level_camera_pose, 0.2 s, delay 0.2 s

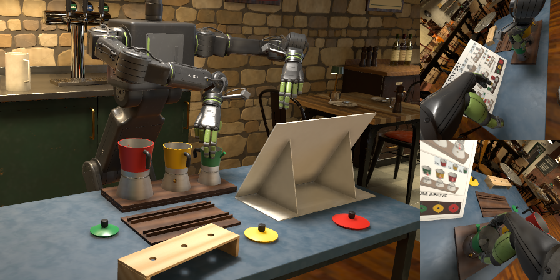R 32 447 1558, 0 100 0, -15 0 -99, 60, tips 15 9 124, 23 83 125, 6 83 125, -10 43 56, -22 42 51. L 275 317 1756, 0 100 1, 18 -1 98, 86, tips 15 4 124, 24 -97 125, 6 -97 125, -10 -40 66, -21 -39 59. Base. Camera 567, 2 26 97, 100 -6 0
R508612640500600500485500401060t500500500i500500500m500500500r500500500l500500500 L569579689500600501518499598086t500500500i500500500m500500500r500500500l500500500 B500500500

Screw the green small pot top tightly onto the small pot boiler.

R508610640500600500490500400062t500497500i500502500m500502500r500499500l501499500
